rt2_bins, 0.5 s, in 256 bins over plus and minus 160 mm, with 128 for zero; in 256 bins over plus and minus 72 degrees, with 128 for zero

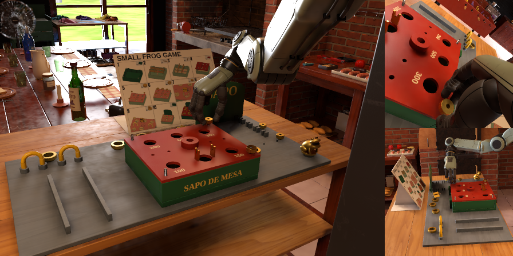R 693 -48 115, 1 0 -100, -9 100 0, 31, tips 19 31 149, 31 80 150, 8 81 150, -13 48 79. Base. Camera -285 308 522, 88 -27 -39, -28 -96 3

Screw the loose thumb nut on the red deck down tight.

0 128 128 128 128 128 141 188 128 128 128 128 128 128 128 128 128 128 128 128 128 128 128
